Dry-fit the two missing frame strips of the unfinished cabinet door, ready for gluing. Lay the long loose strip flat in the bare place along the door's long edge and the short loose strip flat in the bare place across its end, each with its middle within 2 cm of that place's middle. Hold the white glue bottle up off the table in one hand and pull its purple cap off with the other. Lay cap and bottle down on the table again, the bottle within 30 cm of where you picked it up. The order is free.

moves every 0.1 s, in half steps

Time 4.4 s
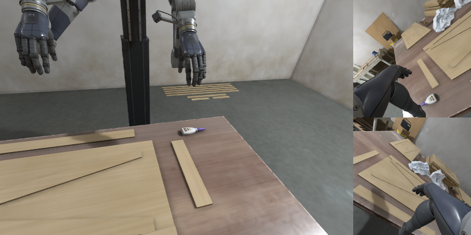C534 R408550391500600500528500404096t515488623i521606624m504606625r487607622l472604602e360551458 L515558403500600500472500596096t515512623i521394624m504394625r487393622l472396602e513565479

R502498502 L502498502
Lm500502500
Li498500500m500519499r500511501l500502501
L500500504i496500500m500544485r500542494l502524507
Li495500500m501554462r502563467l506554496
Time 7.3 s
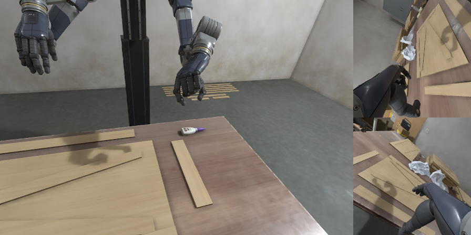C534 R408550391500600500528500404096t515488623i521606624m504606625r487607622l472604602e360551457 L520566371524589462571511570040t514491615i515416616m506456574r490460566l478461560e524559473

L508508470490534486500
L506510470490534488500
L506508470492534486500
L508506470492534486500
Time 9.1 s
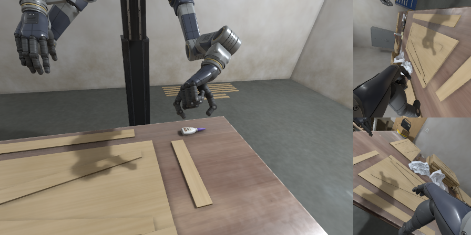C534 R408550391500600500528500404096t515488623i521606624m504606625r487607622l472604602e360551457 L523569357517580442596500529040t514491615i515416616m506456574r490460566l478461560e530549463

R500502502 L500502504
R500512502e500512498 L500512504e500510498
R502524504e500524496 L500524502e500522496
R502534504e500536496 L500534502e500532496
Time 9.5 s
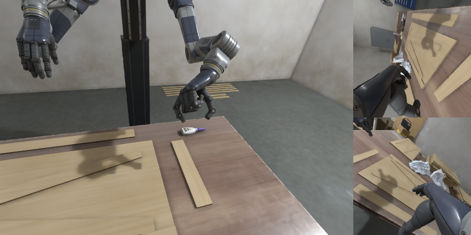C534 R408555391500600500528500404096t515488623i521606624m504606625r487607622l472604602e360554458 L523573357517580442596500529040t514491615i515416616m506456574r490460566l478461560e530552464

R502542502e502542500 L500542502e500538498
R500548502e504546504 L502548502e500540500
R500546502e502544504 L502546504e500538498
R500540502e502540500 L500540504e498538498
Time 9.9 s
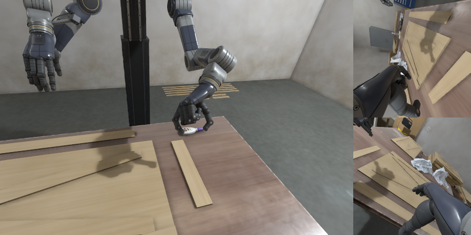C534 R408565391500600500528500404096t515488623i521606624m504606625r487607622l472604602e361564459 L523584357517580442596500529040t514491615i515416616m506456574r490460566l478461560e530561464

R500534502e500538496 L500534502e500536496
R500534502e500538496 L500536502e500536496
R500538502e500538498 L502538504e500536498
R500536504e500536498 L500536504e500536498
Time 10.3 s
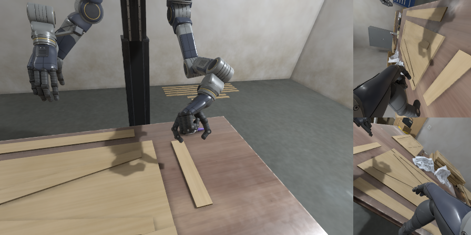C534 R408573391500600500528500404096t515488623i521606624m504606625r487607622l472604602e361573459 L523591357517580442596500529040t514491615i515416616m506456574r490460566l478461560e529570464

R500536504e500538498 L500536502e500536496
R502536502e500538496 L500538502e500536496
R502536502e500538496 L502536502e500536498
R500538502e500538498 L502536502e500536498
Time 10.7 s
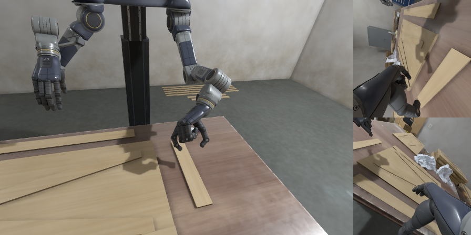C534 R408582391500600500528500404096t515488623i521606624m504606625r487607622l472604602e361582459 L523601357517580442596500529040t514491615i515416616m506456574r490460566l478461560e529578464

R500536502e500538498 L500536502e500536498
R500536502e500536498 L500536504e500536498
R500536502e500536498 L500536504e500536498
R500532502e498534494 L502532502e502534496
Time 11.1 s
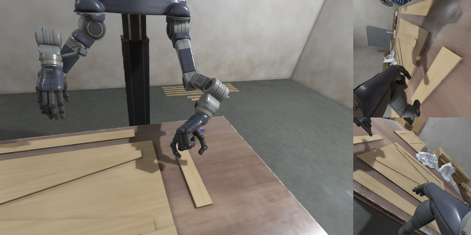C534 R408591391500600500528500404096t515488623i521606624m504606625r487607622l472604602e361590459 L523610357517580442596500529040t514491615i515416616m506456574r490460566l478461560e529587464

R502520502e496526488 L502522502e502530494
R502508502e496512490 L500508502e502514496
R502500504 Le500500496
hold
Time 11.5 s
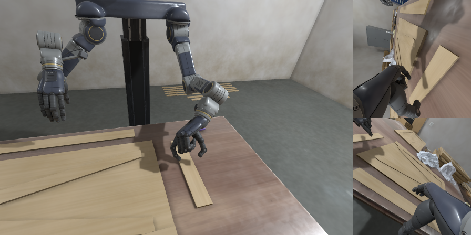C534 R408593391500600500528500404096t515488623i521606624m504606625r487607622l472604602e360593457 L523611357517580442596500529040t514491615i515416616m506456574r490460566l478461560e530591463

hold
hold
L500512502
L498524504
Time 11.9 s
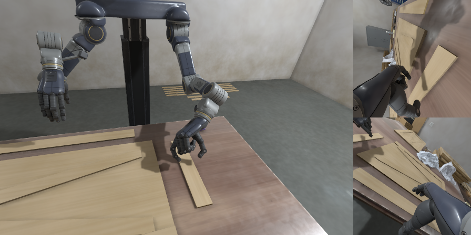C534 R408593391500600500528500404096t515488623i521606624m504606625r487607622l472604602e360594458 L523613357517580442596500529040t514491615i515416616m506456574r490460566l478461560e530591464

L498534504500502500500
L498536502
L500526502500500500500
L500516502t501497497i500504494
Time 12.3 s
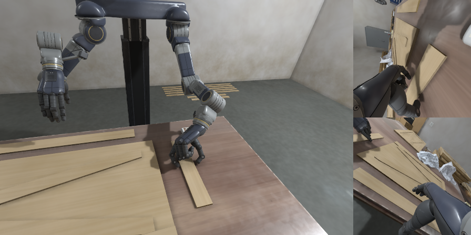C534 R408593391500600500528500404096t515488623i521606624m504606625r487607622l472604602e360594458 L522620357517580442596500528039t515491615i515416616m506456574r490460566l478461560e529593465

L502510500t501494493i500505493
L502506498t501495493i500504493
L502504498t501496495i501504496
L502504498t501496497i501504498
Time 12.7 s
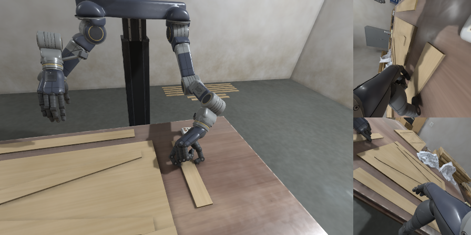C534 R408593391500600500528500404096t515488623i521606624m504606625r487607622l472604602e360594458 L523622356517580442596500528030t516484607i516423608m506456574r490460566l478461560e528593465

Lt501495499i501504500
L500500502t500499500i500501500
Lt500497500i500504499m500500499r500500499l501500499
Lm500500497r500500497l501499498
Lt501495499i501505499
Lm500500497r500500497l500500498
L500500502t501494499i501506499m500500497r500499498l500500498
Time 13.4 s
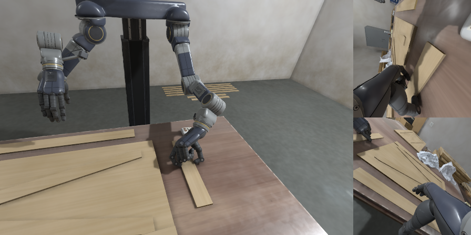C534 R408593391500600500528500404096t515488623i521606624m504606625r487607622l472604602e360594458 L523622356517580442596500528028t516483607i516424607m506456571r490460563l479460557e528592464

L500496502r500499498l500500498
L500490502t501493498i501507498m500500498r500499498l500499498
L498474500
L498458500t500492498i501509498m500500498r500499498l500500499
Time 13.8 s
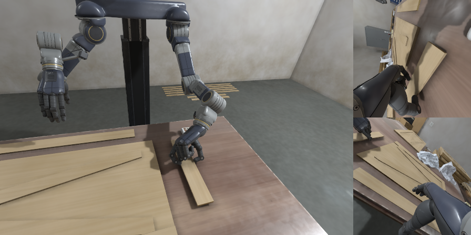C534 R408593391500600500528500404096t515488623i521606624m504606625r487607622l472604602e360594458 L522619356517580443596500528027t517482607i516424608m506456568r490459561l478460555e529592464

L496444500
L490438496t499491498i501511497m500500498r500499498l500500498
L476442486
L460456478t500490497i502512496m500499498r500500498
